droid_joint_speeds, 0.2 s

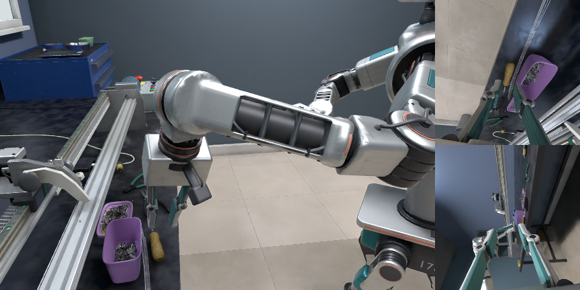R joints 81 -4 -95 95 -19 -36 2, 500 345 109, 37 93 1, 13 -5 -99, 46. L joints 26 82 16 63 -128 113 72, 509 804 97, 37 -13 -92, 67 73 16, 27. Torso joints 158. Camera 149 1218 468, 46 -80 -39, -87 -50 -2

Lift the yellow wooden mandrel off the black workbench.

[0.00, 0.00, 0.00, 0.00, 0.00, 0.00, 0.00, 0.68, 0.01, -0.09, -0.05, -0.03, 0.00, -0.11, 0.00, 0.81, 0.000]
